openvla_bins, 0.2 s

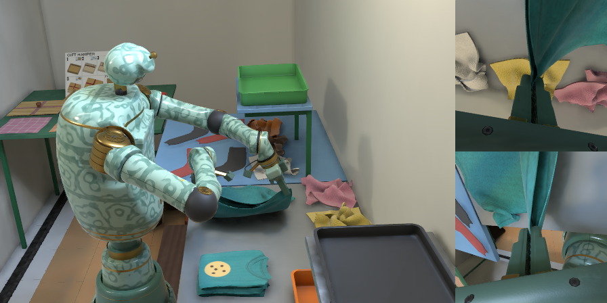R -69 143 1850, 5 57 82, 3 82 -57, 2. L 201 136 1842, 48 79 38, 0 -44 90, 3. Base. Camera 1027, -5 -92 -40

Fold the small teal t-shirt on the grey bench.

129 155 120 121 128 128 10 129 154 120 120 132 127 14 128 128 128
